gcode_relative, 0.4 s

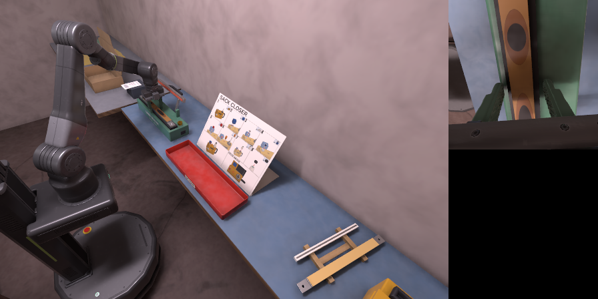R 510 328 98, 0 0 -100, 99 14 0, 53. Base. Camera 263 -784 787, 40 62 -68, 86 -52 4

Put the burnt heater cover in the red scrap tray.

G91 G1 X-0.5 Y-0.1 Z2.1 A-0.1 B0.1 C0.0 S58.8
